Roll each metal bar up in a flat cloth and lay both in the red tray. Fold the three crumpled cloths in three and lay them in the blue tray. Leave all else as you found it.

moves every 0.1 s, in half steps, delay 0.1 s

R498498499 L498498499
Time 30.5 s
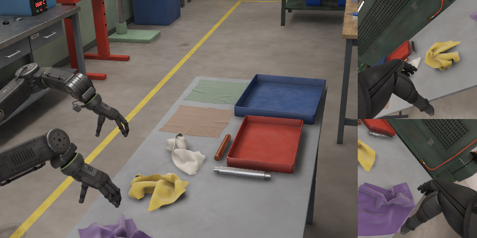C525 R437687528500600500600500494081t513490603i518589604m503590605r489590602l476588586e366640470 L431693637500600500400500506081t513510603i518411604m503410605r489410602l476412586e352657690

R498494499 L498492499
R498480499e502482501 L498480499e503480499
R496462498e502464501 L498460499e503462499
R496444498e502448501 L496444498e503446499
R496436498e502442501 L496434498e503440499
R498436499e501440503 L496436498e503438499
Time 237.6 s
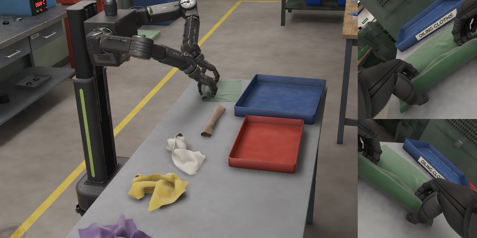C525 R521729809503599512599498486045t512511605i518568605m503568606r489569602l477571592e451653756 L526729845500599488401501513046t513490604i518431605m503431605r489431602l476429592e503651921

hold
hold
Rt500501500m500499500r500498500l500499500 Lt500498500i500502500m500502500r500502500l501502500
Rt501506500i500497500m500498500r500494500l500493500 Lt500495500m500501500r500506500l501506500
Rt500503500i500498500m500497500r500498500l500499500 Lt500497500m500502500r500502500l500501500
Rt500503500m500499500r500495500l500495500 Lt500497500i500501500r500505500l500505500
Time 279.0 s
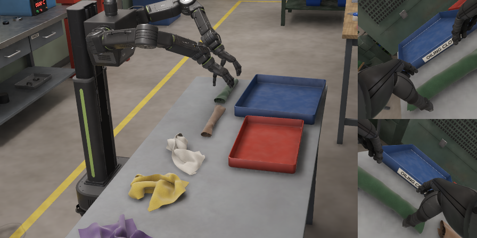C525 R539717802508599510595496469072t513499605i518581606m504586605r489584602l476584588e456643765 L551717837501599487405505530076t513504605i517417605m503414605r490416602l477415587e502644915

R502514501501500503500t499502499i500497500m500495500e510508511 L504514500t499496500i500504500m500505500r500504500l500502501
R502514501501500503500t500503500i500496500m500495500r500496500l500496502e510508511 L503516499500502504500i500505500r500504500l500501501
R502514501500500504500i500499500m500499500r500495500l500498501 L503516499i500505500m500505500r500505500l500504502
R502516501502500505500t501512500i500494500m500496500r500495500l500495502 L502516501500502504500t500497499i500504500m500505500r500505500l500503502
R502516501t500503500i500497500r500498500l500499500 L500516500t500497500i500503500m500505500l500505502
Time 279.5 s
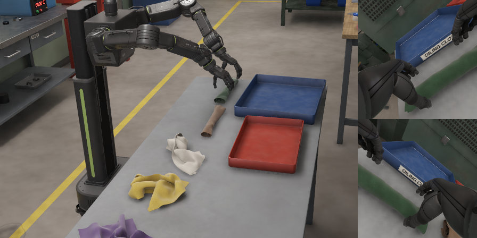C525 R540720802505599511595498468065t513501605i518578605m504580605r489577602l476580590e458644767 L552720837498599488405502532066t512500605i517423605m503420605r490422602l477420590e503646914

R500518500t500502500i500497500m500495500r500498500l500498501 L500516500501500503500t500496500m500505500
R497518501t500504500i500497500l500497501 L498518499t500492500i500505500m500502500r500502500
R497520501t500499500i500500499m500499500r500500499 L498520499t500501500i500501500
R497520501t500502500i500498500m500499500r500499500 L497522501t500497500i500503500m500502500l500501500
R497522501t500498500i500501500m500498500r500499500 L497522501t500501500i500499500
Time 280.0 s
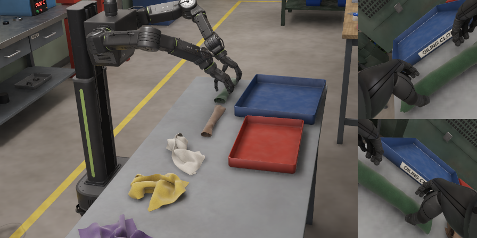C525 R541724803504599512595500468054t513507605i518573605m504575605r489575602l476576591e459647767 L552724836496599488405500532056t512494605i517427605m504425605r490426602l476424591e503648913

R497524501i500499500m500499500 L497524501t501500500m500501500r500501500
R497526501m500498500r500499500 L497524501m500501500
R498526499r500499500 L497526501t500500499
R498520499 L497520501t500499500
Li500501500
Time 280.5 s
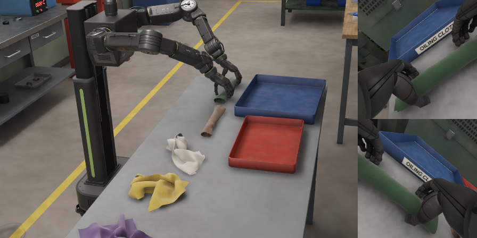C525 R541729802504599512595500468054t513506605i518572605m504573605r490574602l476575591e460650768 L552729836496599488405500532055t513494604i517427605m504427605r490427602l476425591e504651912

hold
hold
hold
Rt500502499i500495500m500496500r500496500l500495500 Lt500497500i500504500m500504500r500504500l501505500
Rt500508499i500490500m500491500r500491500l500490500 Lt500491500i500510500m500509500r500510500l501511500
Rt500511500i500488500m500488500r500488500l500488500 Lt500489500i500512500m500512500r500512500l500513500
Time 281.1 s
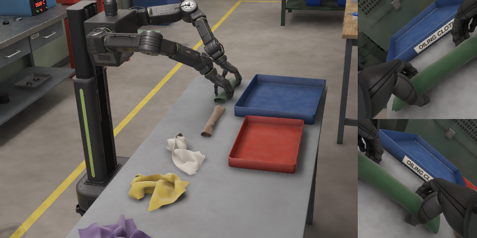C525 R541730802504599512595500468051t513507605i518570605m504571605r490571602l477572592e460652768 L552730836496599488405500532051t513492605i517430605m504429605r490429602l477428592e504653912

Rt500511500i500495500m500490500r500490500l500495500 Lt500493500i500504500m500508500r500507500l500505500
Rt500504500i500496500m500495500r500495500l500495500 Lt500491498i500504499m500502499r500505500l500504500
Rt500503500i500498500m500498500r500497500 Lt501479495i500511498m500505499r500505500l500504500
Ri500499500r500496500l501495500 Lt503469489i500518496m500508498
Rt501514497i500493499m500495499r500495500l501495500 Li500518496m500509498r500504500l500504500
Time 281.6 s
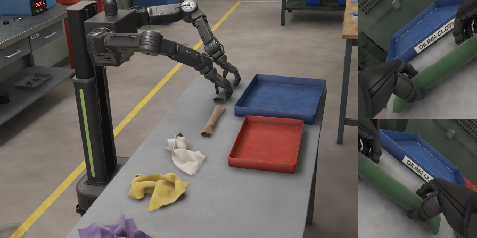C525 R541730802504599512595500468031t513517604i518560605m504560605r490560602l476561592e460651768 L552730836496599488405500532027t513478603i517439605m504438605r490441602l477439592e504653912

Rt502527492i500487497m500492498r500495500l500495500 Lt503474490i500519495m500509498r500504500l500504500
Rt503531489i499484496m500490497r500496500l500496500 Lt502476491i500518495r500505500
Rt503530488i499483495m500490497r500497500l500497500 Lt502474490i499519495m500510498r500505500l500503500
Rt503530488i499482495m500489497r500497500 L497496501t503472488i499520494m500510497r500505500l500503500
Rt504530488i500481495m500488497l500498500 Lm500510497l500503500
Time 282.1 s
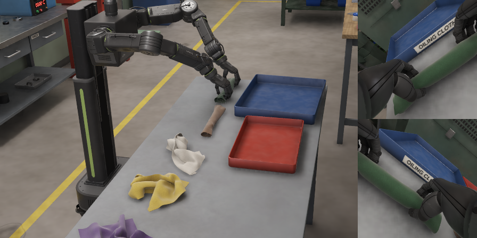C525 R541731802504599512595500468025t512522604i517560605m503559605r490555603l477555592e460652768 L552731836496599488405500532023t513476604i518441605m503441605r490444603l477444592e504653912

Rr500496499l500498500 Lt503471488i500520494m500510497r500505499
Rt504531487i500480494m500487496l500497500
Rt504531487i499480494m501487496r500495499l500497500 Lt503470487m500510497l500502500
Li499520494
Ri499480494m501489496r501495498 Lr500504499
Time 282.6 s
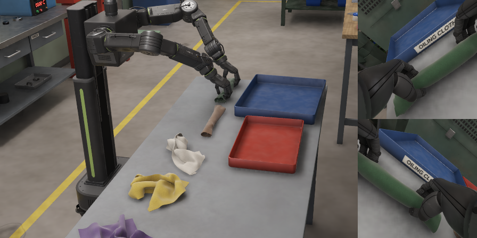C525 R541731802504599512595500468021t512523604i518558605m503555605r489553603l477552592e460652768 L552731837496599488405500532022t513477604i518442605m503443605r489446603l477446592e504653912

Rt504530487r501494498l500499500 Lm501510497
Rt504531487i499480493m500489496l500499500 Lt503469487l500502500
R497492503r500495498 L497492501
R497486503i498479493l500499500 L496486500i499520493r500503500l501502500
R497480501t504532486m501490496l500499500 L497480501t503468486m500511496
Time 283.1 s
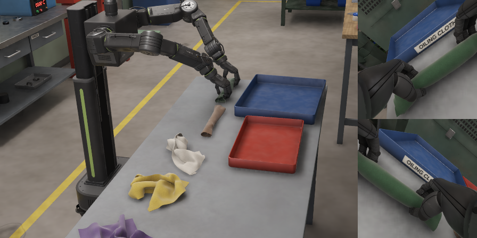C525 R541730802504599512595500468020t512523604i518558606m503554605r489552602l477551592e460652768 L552730837496599488405500532022t513477604i518442606m504443605r489447603l476447592e504653912

R497476501m501490496 L496474500
R497474503l500499500 L497474501i500521493
R495474502 L497472501r501503499
R497474503i500479493m501489496 L498474499
R497474503 L496472498
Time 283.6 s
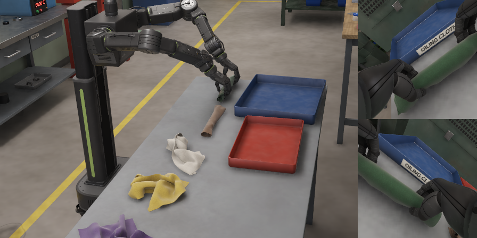C525 R541726802504599512595500468019t512524604i517557606m503553605r489552602l476549592e459650767 L552727837496599488405500532022t513477604i517443606m503443605r489448603l476447592e504651913

R497478501 L496478498
Rt504532486l501499500 Ll501502500
L496490498
hold
Ri498479493
hold
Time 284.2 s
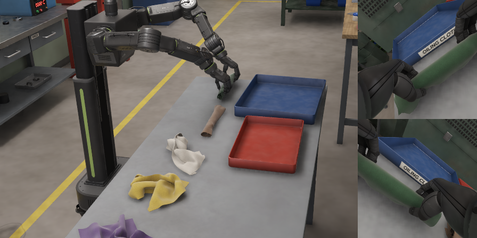C525 R541724802504599512595500468018t512524604i519557606m503552606r489552602l477548592e459648767 L552724837496599488405500532022t513477604i517443606m503443605r489448603l476447592e504649913

hold
Ll501502499
Rt504533486
R497496503
hold
hold
Rl500499500
Ri499478492m501489495
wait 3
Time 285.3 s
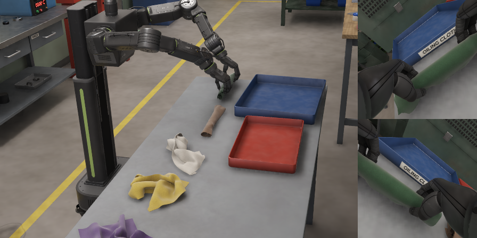C525 R541724802504599512595500468018t512524604i517557606m503553606r489552602l477548592e459648766 L552724837496599488405500532022t513477604i517443606m503443605r489448603l476447592e504649913

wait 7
R497486501 L496486498
R499476497 L498476495
R502468496 L499466493
R502466496499500497500 L501464494499500497500r500503499
R502464496t504532485 L501464494
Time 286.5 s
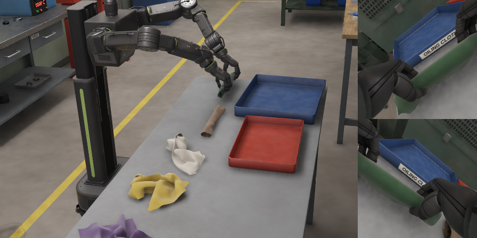C525 R541721802504599512595500468016t512525604i517556606m504552605r489551602l477548592e458647766 L553721836496599488405500532021t513477604i517443606m503444605r489448603l476448592e503648913

R503464497m500490496 L501464494499498497500r500503499e498482490
R503464497 L501464494
R502464494499498497500 L499464493
R502464494 L499464493501500498500
R502464494 L499464493499500497500
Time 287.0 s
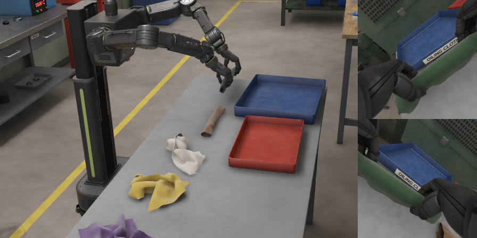C525 R542715800505599511595498469014t512526604i517556606m503551605r489551602l477548592e457644765 L553715835497599488405501531021t513477604i517444606m503444605r489449603l476448592e503644913

R502464496 L501464494
R502464496499500497500 L501464494499498497500
R502464496 L500464496
R502466496 L500466496
R501474498 L500474496501500498500
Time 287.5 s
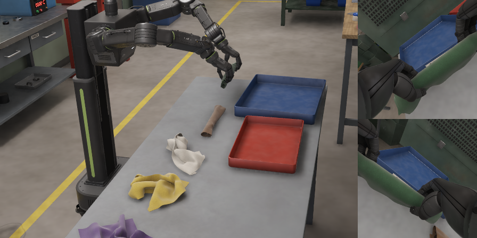C525 R543708799507599511595497469014t512526604i517556606m503551605r489551602l477548592e456641765 L554708834499599487405503530021t513477604i517444606m503444605r489449603l476448592e502642913

hold
L498490499
hold
R497494503
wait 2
B500499500
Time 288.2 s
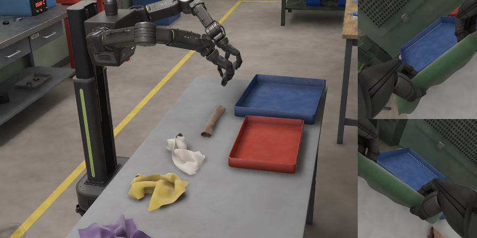C525 R544706799507599511595497469014t511526604i517556606m503551605r489551602l477548592e455640764 L555706833499599487405503530021t513477604i517444606m503444605r489449603l476448592e502641912

B503495500
B506488500
B510480500
B514472500
B518465500
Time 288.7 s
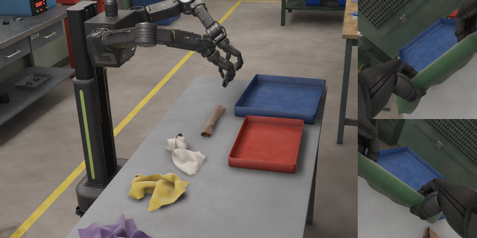C525 R545706793507599510595497469014t512527604i517556606m503551605r489551602l477548592e456641759 L556706827499599487405503530021t513477604i517444606m503444605r489449603l476448592e503641907

B522458499
B525452499
B527447500
B528444500
B530440500
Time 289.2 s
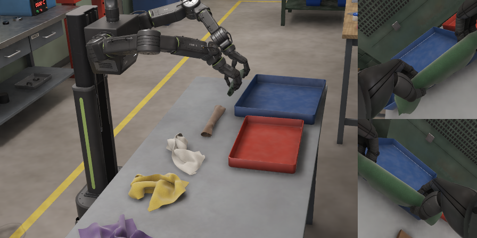C525 R550706765507599511595497469014t512527603i517556606m503550605r489550601l477548592e460641734 L561707799499599487405503530020t513477604i517444606m503444605r489448603l476448592e507641881

B532438500
B533436500
B533436499
B532437499
B531439499
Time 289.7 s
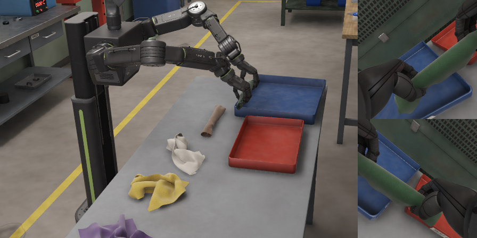C525 R556706727507599511595497469013t512528603i517556606m503549605r489550601l477548592e467641697 L567707762499599487405503531020t513477604i517444605m503444605r489448603l476448592e514641845

B530441500
B528445500
B525450500
B523455500
B520461500
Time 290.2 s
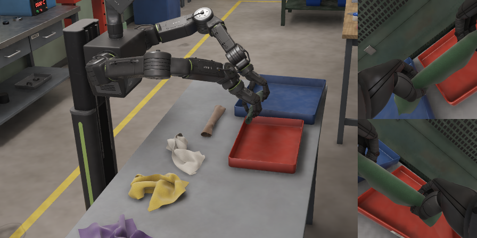C525 R561707694507599511595497469012t511528603i517556605m503549605r489549601l477548592e472640663 L572707729499599488405503531020t513477604i517444605m503444605r489448603l476448592e519641811

B516468500
B512476499
B509483500
Rt505528487 B505491500
hold
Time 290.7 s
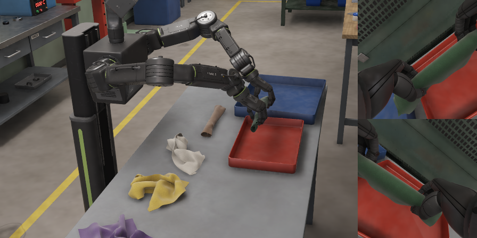C525 R564706679507599511595497469010t511529603i517556605m503548604r489549601l477548592e475640646 L575706713499599488405503531020t514477604i517444605m503444605r489448603l475447592e522641794

hold
Rl500499500
hold
hold
R498498499 L498498499
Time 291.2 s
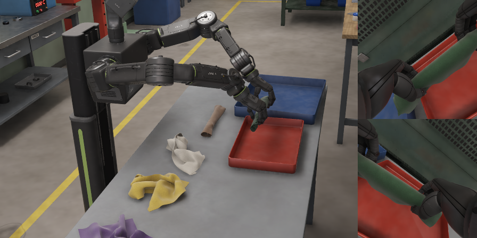C525 R564706679507599511595497469010t511529603i517556605m503547604r489549601l477547592e475640645 L575706714499599487405503531020t514477604i517444605m503444605r489448603l475447592e523641793

hold
hold
R495496502
hold
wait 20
R504502480 L502502481
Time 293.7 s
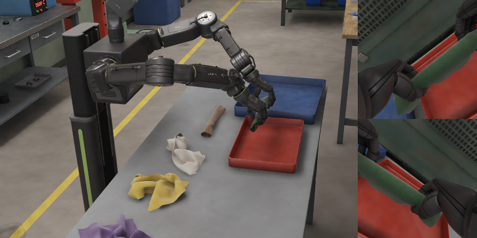C525 R564707679507599511595497469010t511529603i517556605m503547604r489549601l477547592e475641645 L575707713499599487405503531020t514477604i517444605m503444605r489448603l475447592e523641793

R510508461 L510508461
R518514444 L516514444
R519516441 L517516440
R518514443499500497500 L516512442
R516512448 L514512447499500497500
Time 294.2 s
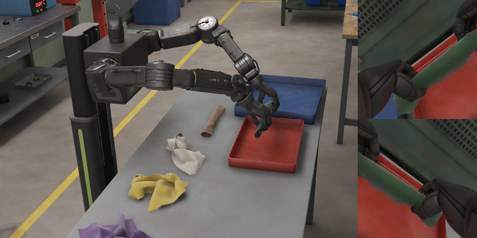C525 R567710670506599511595497469010t511529603i517556605m503547604r489549601l477547592e475644643 L578710705499599488405503531020t514477604i517444605m503444605r489448603l476447592e523645785

R514512452 L514512452
R513516455 L512516457
R512518462 L512518462
R511520465 L511518465499498497500
R510518472499500497500e509518508 L510518472
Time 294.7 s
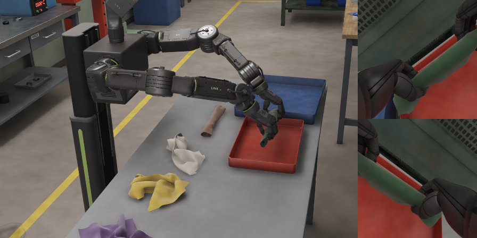C525 R571714660507599511595496469009t511529603i517556605m503547604r489549601l477547592e475649642 L582714695499599488405503531020t514477604i517444605m503444605r489448603l475447592e522651773

R508518477 L508518477
R506518485 L506518485
R504518491 L504520491
R504520495 L502520494
R503522497 L503522497
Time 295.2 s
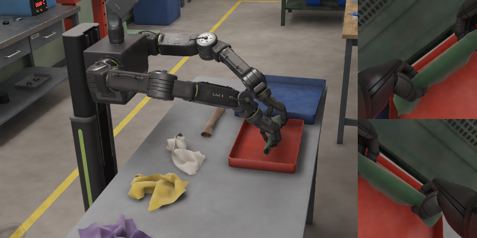C525 R573719656508599511595496469009t511530603i517556605m503547604r489549601l477547592e476652643 L584719690500599487405504531020t514477604i517444605m503444605r489448603l475447592e521657766

R502524501500500500500 L502524501500500500500
R501524503499500502500 L502524501e491522476
R499522502 L499522502
R499518502499500502500 L499518502502500501500
R497516503 L497514503
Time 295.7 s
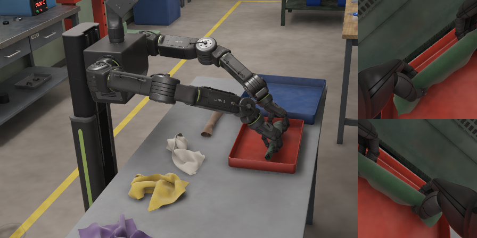C525 R574724655507599511595497469009t511530603i517556605m503547604r489549601l477547592e478656644 L585724690499599487405503531020t514477604i517444605m503444605r489448603l475447592e519661763

R497514503501500503500 L494512504501500503500
R494510504 L494510504
R493510506 L491508505
R491508507499500502500 L489508504
R489506506 L489506506501500503500
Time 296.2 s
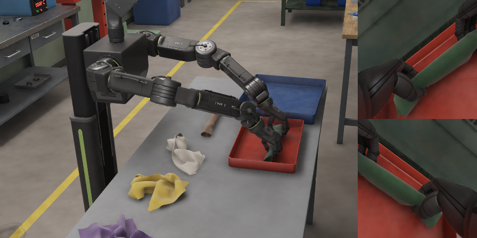C525 R574728655506599511595498469009t511530603i517556605m503547604r489549601l477547592e478659645 L585728690498599488405502531020t514477604i517444605m503444605r489448603l475447592e519664761

R486504507501500503500 L486506507
R486504507 L484504506
R486502507 L483502508501500503500
R484500506499500502500 L484500506
hold
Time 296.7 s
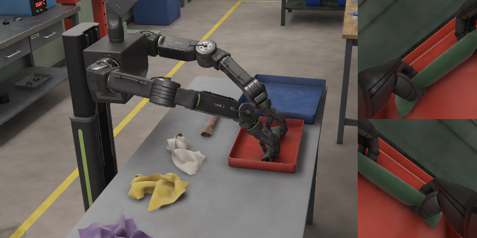C525 R572730656504599512595500469009t511530603i517556605m503547604r490549601l477547592e478659645 L583730691496599488405500531020t514477604i517444605m503444605r489448603l475447592e519664762

L489500504
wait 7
R497498503
R497500503
Ri500479493 L497502503
R497502503t505526488
Rt504520492i500483495m500497499r501500500l500502500
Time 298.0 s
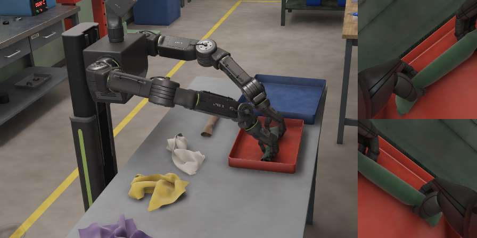C525 R571730656504599512595500469009t511530603i517556605m503547604r490549601l477547592e477659644 L582730691496599489405500531020t514477604i517444605m503444605r489448603l475447592e519664763

Rt502506499i499492498m500504501r500504501l500506500 L497506503t502469487m500510497
Rt501496502i499498500m500508502r500506501 Lt501475491i500515495m500508498r501502499l501501500
Rt501495502i500499500m500508502l500508500 Lt500488497i500507498m500504499r501499499l501498500
Rt502496501m500508502r500504501 Lt499498500i501502500m500501500r500497499l501496500
Rt502497500i500498499m500507502l500504500 Lt499498500r500497499l501496500
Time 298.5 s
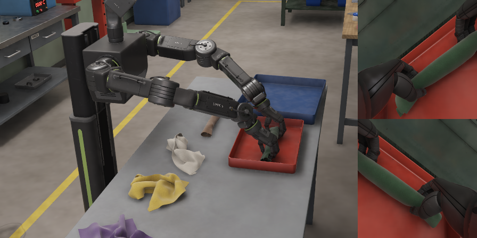C525 R571730656504599512595500469016t511525605i517556606m503551604r490554602l477553592e478659644 L582730691496599488405500531021t514478604i517444605m503444605r489448603l476447592e519664763

Ri500497499m500507502r500501500 Lm500501501
Ri500496499 L497504503t500491499i500504499m500500501r500503500l500503500
Rt502500500i500495499m500506502 Lt501483496i499508498m500502500r500504500
Lt502476492i499511496m500504499
Rt502503500m500505502r500498500l500498500 Lt502477493
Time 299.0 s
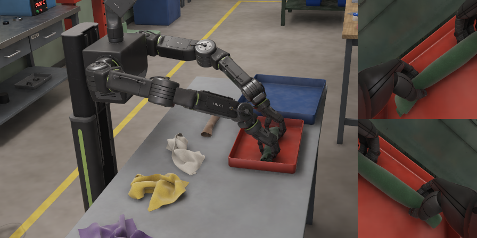C525 R571730656504599511595500469021t512522605i518557606m503554604r490555602l477557592e478659644 L582730691496599489405500531023t513479605i518443606m503444605r489447602l476446592e519664763

Rt501510498i499493499m500501501r500495500l500495500 Lt501478493i500511497
Rt502517495i499490497m500498500 Lt502474491i500514496m500506499
Rt502520494i499488497m500497500 Lt503471488i500516495m500507498
R499504502t502515496i500491497m500499500r500499500l500501500 Lt502477492i499512496m500505499r500501500l501500500
Rt501504499i500497499m500503501r500504500l500505500 Lt500492498i499504499m500500501r500496500l501496500
